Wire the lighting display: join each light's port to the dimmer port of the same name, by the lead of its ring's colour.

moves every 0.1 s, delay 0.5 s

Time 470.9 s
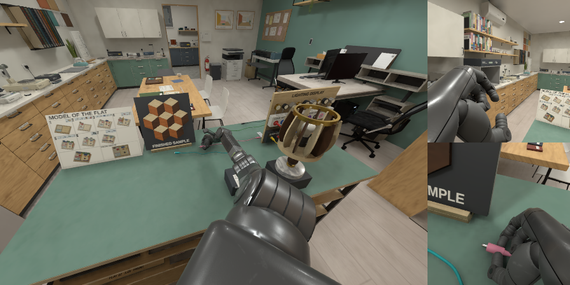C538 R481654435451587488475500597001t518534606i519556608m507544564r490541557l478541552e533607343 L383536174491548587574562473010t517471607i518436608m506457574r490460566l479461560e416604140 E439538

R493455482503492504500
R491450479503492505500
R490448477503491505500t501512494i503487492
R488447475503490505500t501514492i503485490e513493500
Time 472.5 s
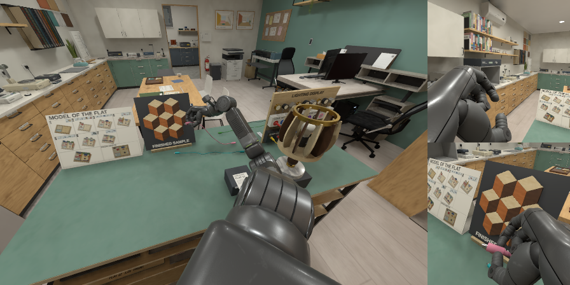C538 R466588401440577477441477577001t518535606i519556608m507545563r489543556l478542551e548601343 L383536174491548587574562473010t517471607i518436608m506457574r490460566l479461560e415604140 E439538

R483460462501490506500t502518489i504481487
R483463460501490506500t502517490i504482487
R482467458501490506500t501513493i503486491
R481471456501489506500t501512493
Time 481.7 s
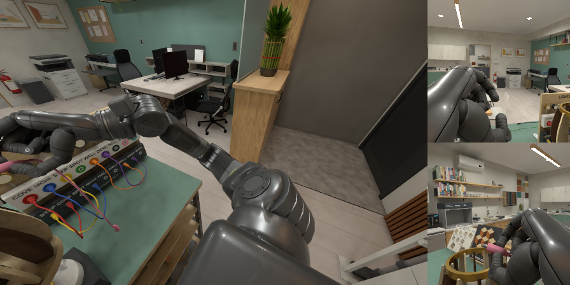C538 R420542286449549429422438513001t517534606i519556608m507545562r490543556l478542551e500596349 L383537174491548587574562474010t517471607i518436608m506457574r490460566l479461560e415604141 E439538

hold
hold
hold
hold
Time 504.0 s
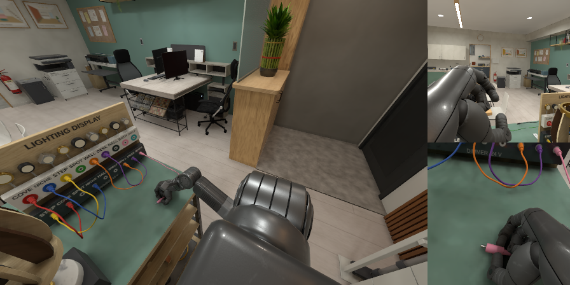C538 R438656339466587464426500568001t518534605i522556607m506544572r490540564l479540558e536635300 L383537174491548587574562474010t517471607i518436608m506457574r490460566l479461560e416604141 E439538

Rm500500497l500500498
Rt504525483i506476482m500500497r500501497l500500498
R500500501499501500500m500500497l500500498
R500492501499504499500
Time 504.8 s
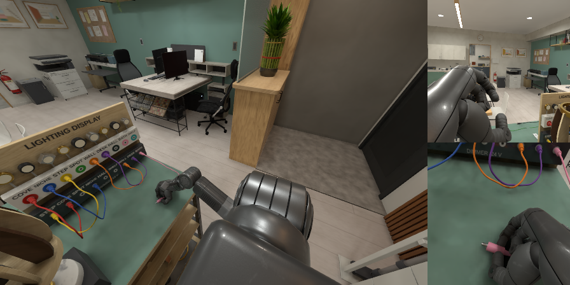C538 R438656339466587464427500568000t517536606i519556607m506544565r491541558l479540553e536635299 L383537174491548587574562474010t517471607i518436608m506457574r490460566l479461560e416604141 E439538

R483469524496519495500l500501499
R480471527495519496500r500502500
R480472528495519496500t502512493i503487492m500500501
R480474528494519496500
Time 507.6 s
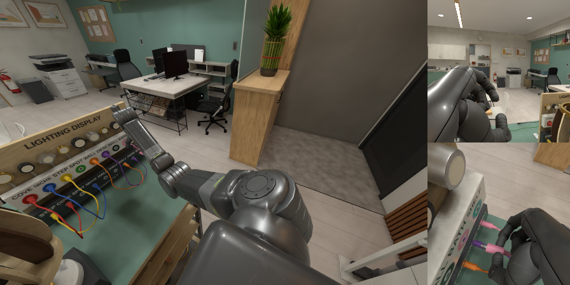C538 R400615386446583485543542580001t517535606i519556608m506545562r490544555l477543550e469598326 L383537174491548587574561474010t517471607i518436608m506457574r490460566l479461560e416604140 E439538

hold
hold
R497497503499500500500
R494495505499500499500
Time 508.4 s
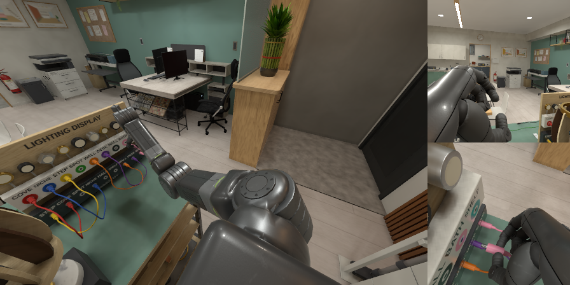C538 R400615386446583485543542579001t517535606i519556608m506545562r490544556l478542551e469598326 L383537174491548587574561474010t517471607i518436608m506457574r490460566l479461560e416604140 E439538

R495499503
R496499503
R497499502
R497499502500501500500
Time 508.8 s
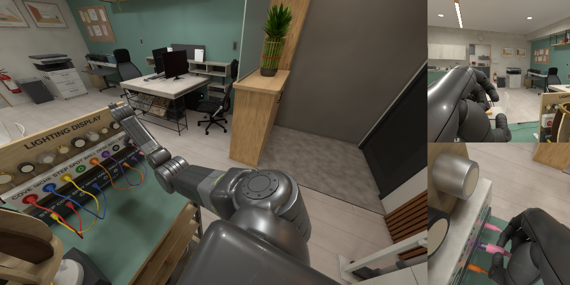C538 R397613389447584484545543579001t517535606i519556608m506545562r490544556l478542551e466592328 L383537174491548587574561474010t517471607i518436608m506457574r490460566l479461560e416604140 E439538

R497498502
R497498501t503515492i503485491
Rt504518490i504483488
Rt504520488i504481486
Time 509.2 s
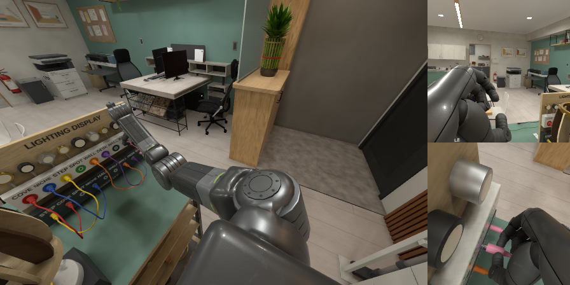C538 R395614390448584484544543579001t517535606i519556608m506545562r490544556l478542551e465590328 L383537174491548587574561474010t517471607i518436608m506457574r490460566l479461560e416604140 E439538

Rt505522486i505479484
Rt505524484i505477482
Rt506525483i506476481
R496499501500501500500
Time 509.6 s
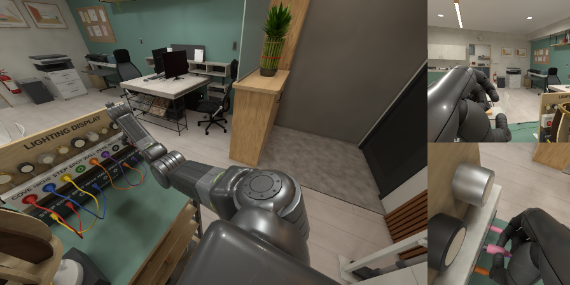C538 R394613390448584485545543578001t516535606i519556608m506545562r490544556l478542551e464588328 L383536174491548587574562474010t517471607i518436608m506457574r490460566l479461560e416604140 E439538

R493498500
R491498500500502501500
R489498501500502501500
R489497502
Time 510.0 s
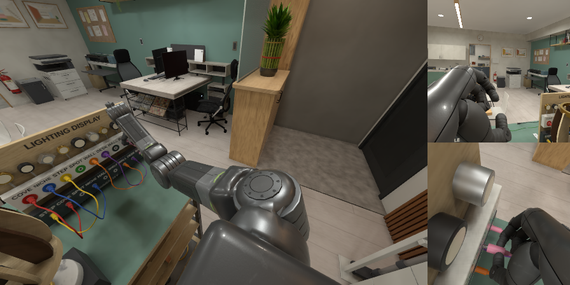C538 R394613390448584485545543578001t516535606i519556608m506545562r490544556l478542551e464588328 L383537174491548587574562474010t517471607i518436608m506457574r490460566l479461560e416604140 E439538

R488497502
R492499503500500500500
hold
hold
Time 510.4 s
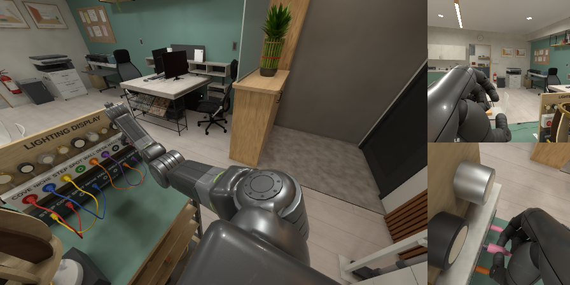C538 R393613390447584486548543577000t516536606i518556608m506545562r490544556l478542551e463587328 L383536174491548587574562474010t517471607i518436608m506457574r490460566l479461560e415604141 E439538

hold
R499499500
R502500499500498500500
R503500499500497500500
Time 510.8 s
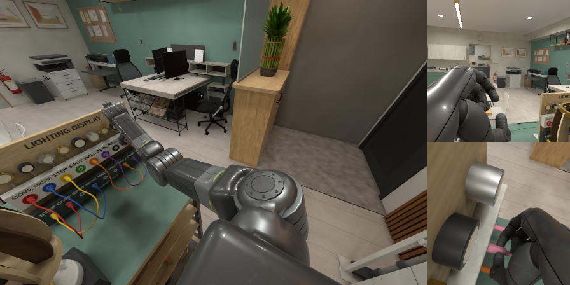C538 R391613390447584486548543576000t516536606i518556608m506545562r490544556l478542551e462585328 L383537174491548587574562474010t517471607i518436608m506457574r490460566l479461560e416604140 E439538

hold
Rt503523484i505477482
Rt502520488i504480486m500500499r500500499l500501499
Rt501515491i503484489m500500498r500501498
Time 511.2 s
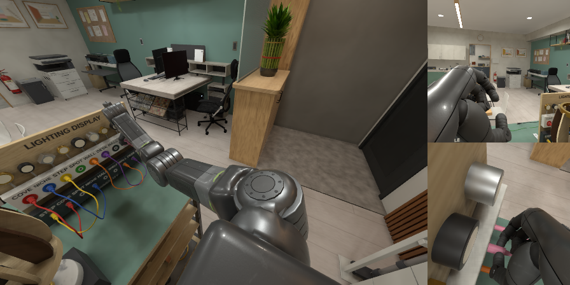C538 R392613390447584486548543577000t517535606i518556608m506545562r490544556l478542551e463586328 L383537174491548587574561474010t517471607i518436608m506457574r490460566l479461560e416604140 E439538

Rt501508496i502491495m500500499r500500499
R501498500t501500500i499499500m500500501r500500501l500499501
Rt500499500i499500500l500499501
Rt500498500i498501500
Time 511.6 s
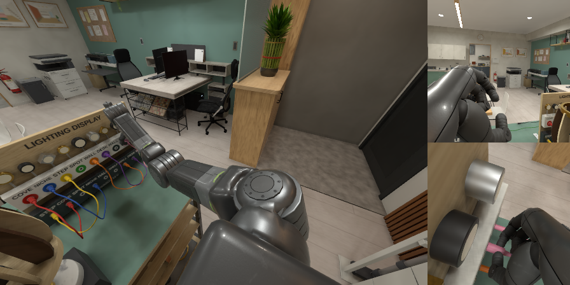C538 R392613389448584485546543578001t517535606i519556608m506545562r490544556l478542551e464587328 L383537174491548587574561474010t517471607i518436608m506457574r490460566l479461560e416604140 E439538

Rt500498499i500501499
Rt500497500i500502499
Rt500492500i499510498m500499504r500498503l501499503
Rt500492501i499512498m500499506r500499504
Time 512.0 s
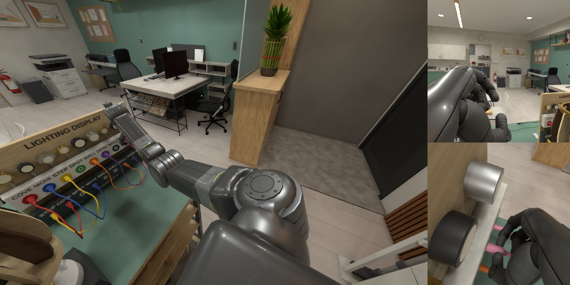C538 R392613389448584485546543578003t517534607i518558609m506545562r490544556l477542551e463587328 L383537174491548587574561474010t517471607i518436608m506457574r490460566l479461560e416604140 E439538

Rt500496500i499508499r500498506l501498506
Rm500500506r500499503l500500504
Ri500499501m500500505r500497504l500500503
Rm500499505r500498503l500500502
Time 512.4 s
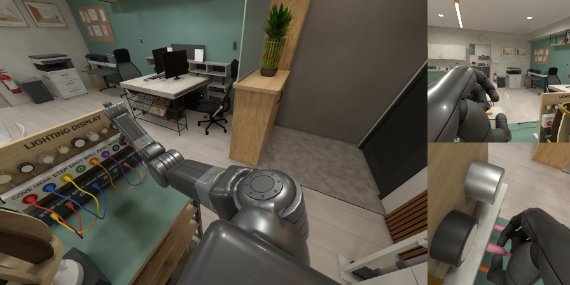C538 R392613389448584485546543578008t517530606i518561608m506545563r490543557l477541551e464587328 L383537174491548587574561474010t517471607i518436608m506457574r490460566l479461560e416604140 E439538

R504493500501499500500i500499500r500499503
R507483498503497500500
R517479495506494500500m500500501r500501502l501500501
R531483492509490500500
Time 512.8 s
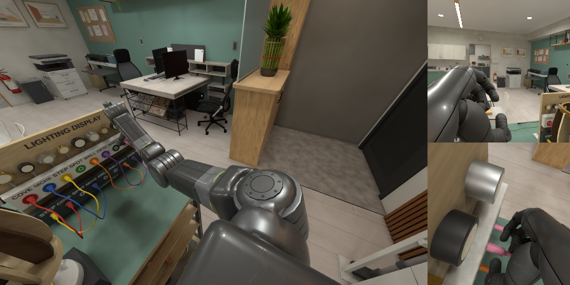C538 R392613389448584485546543578016t517526606i517569607m506544571r490541562l478540557e463587328 L383537174491548587574561474010t517471607i518436608m506457574r490460566l479461560e416604140 E439538

R542498491510488500500e533547499
R546515494511488501500l500499501e543552498
R545528496510488502500
R545535498510487502500
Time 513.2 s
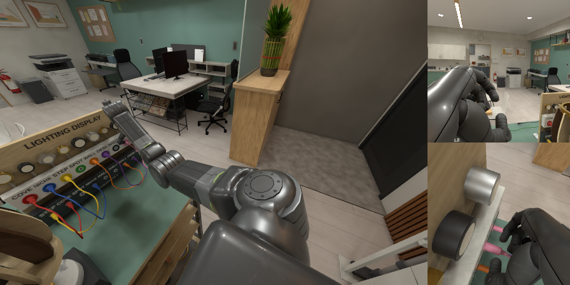C538 R395608388448584487543539581015t517526606i517568608m506543574r490540565l478540558e465589328 L383537174491548587574561474010t517471607i518436608m506457574r490460566l479461560e416604140 E439538

R539531498509488502500
R530524499507491502500
R519514500505495502500
R509507500
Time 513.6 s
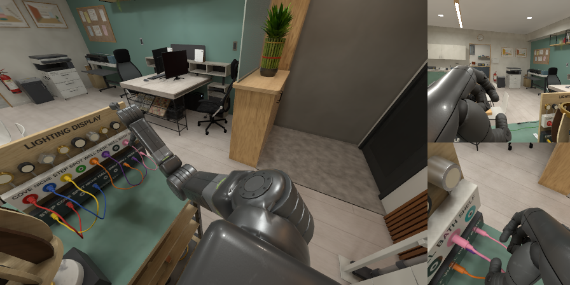C538 R411612386449586491529527592015t517526606i517568608m506543574r490540566l479539559e480609326 L383537174491548587574561473010t517471607i518436608m506457574r490460566l479461560e416604140 E439538

hold
hold
hold
hold
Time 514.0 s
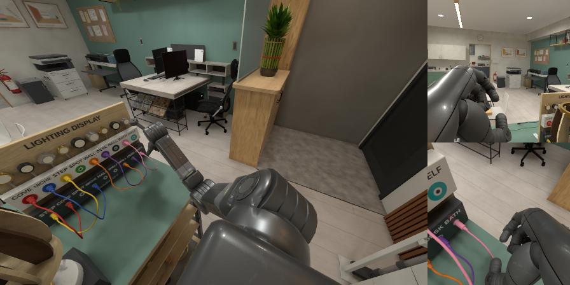C538 R423622385448585493516518597015t517526606i517568608m506543574r490540566l478539560e495621323 L383537174491548587574562474010t517471607i518436608m506457574r490460566l479461560e416604140 E439538

hold
R500500501
hold
hold
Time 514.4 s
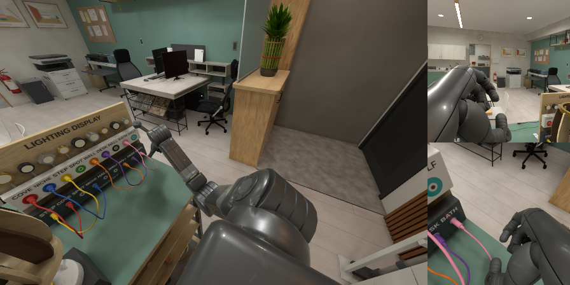C538 R423623385448585493516517597015t517526606i517568608m506543574r490540566l478539560e496622322 L383537174491548587574561474010t517471607i518436608m506457574r490460566l479461560e416604140 E439538

R500500500
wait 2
B500500499
B500500492
B501500479
B502500464
B503500451
B503501440
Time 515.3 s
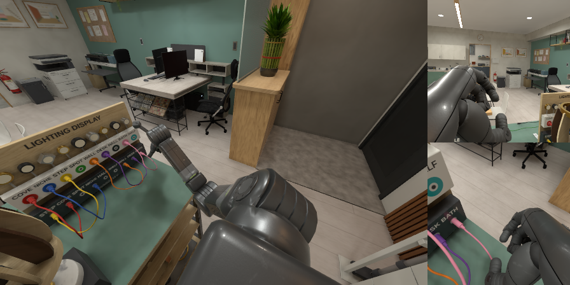C538 R423623385448585493516517597015t517526606i517568608m506543574r490540566l478539560e496621322 L383537174491548587574561474010t517471607i518436608m506457574r490460566l479461560e416604140 E439538

B503501432
B503501426
B503500425
B503500429
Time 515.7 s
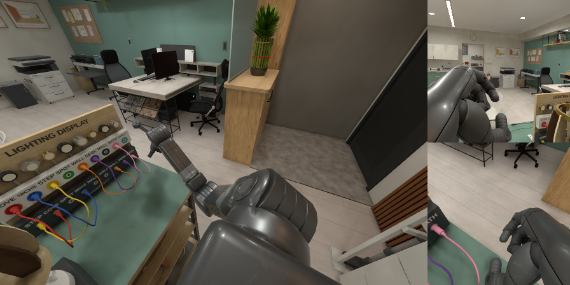C538 R423623385448585493516517597015t517526606i517568608m506543574r490540566l478539560e496621323 L383537174491548587574562474010t517471607i518436608m506457574r490460566l479461560e416604141 E439538

B503500434
B503501443
B503501455
B502500469
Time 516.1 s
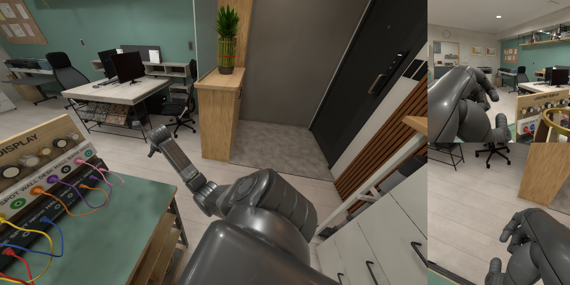C538 R423623385448585493516517597015t517526606i517568608m506543574r490540566l478539560e496621323 L383537174491548587574561473010t517471607i518436608m506457574r490460566l479461560e416604141 E439538

B501500483
hold
hold
hold
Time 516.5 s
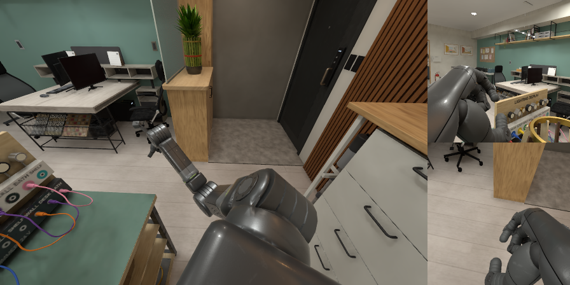C538 R423623385448585493516518597015t517526606i517568608m506543574r490540566l478539560e496621322 L383537174491548587574561473010t517471607i518436608m506457574r490460566l479461560e416604140 E439538

hold
hold
hold
E507501
